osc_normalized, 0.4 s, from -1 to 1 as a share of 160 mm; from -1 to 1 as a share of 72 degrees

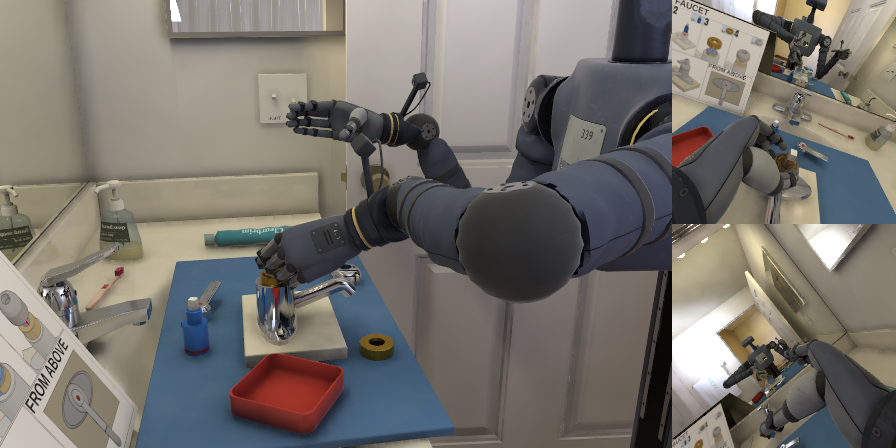R 494 -227 289, 62 78 -5, 75 -58 30, 96, tips 15 -12 123, 21 106 124, 4 106 125, -13 107 122, -28 104 102. L 555 35 131, 46 -67 -58, -82 -57 0, 20, tips 15 -22 124, 15 -71 125, 6 -43 74, -10 -40 66, -21 -39 60. Base. Camera 493 870 453, -2 -95 -31, -100 3 -1

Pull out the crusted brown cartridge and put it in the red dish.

[0.000, 0.000, 0.000, 0.000, 0.000, 0.000, -1.00, 0.000, 0.000, 0.000, 0.000, 0.000, 0.000, 0.000, 0.000, 0.000, 0.000, 0.000, 0.000, 0.000, 0.000, 0.000, 0.014, -0.027, -0.037, 0.000, 0.000, 0.000, 0.75, 0.000, -0.041, -0.006, 0.005, 0.042, -0.007, 0.000, 0.000, 0.000, 0.000, 0.000, -0.008, 0.000, 0.000, 0.000, 0.000, 0.000, 0.000]
